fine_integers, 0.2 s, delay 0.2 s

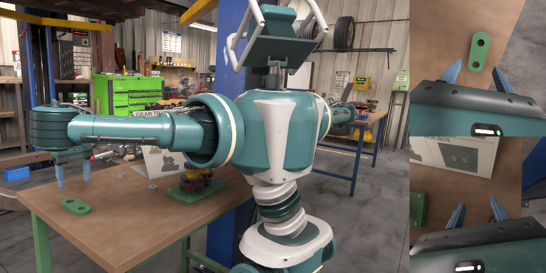R 412 -313 959, 53 24 -81, 43 -90 1, 56. L 447 412 955, 1 0 -100, -18 98 0, 70. Base. Camera -451 655 1305, 74 -64 -22, -65 -76 4
41216,-31330,95857,-28061,-6419,-9067,5574,44656,41201,95510,-2787,31204,-41,7046,0,0,0

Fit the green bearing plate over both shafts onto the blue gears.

41201,-31340,95852,-28063,-6420,-9063,5574,44739,41389,92012,-2660,31244,-21,7046,3,9,0
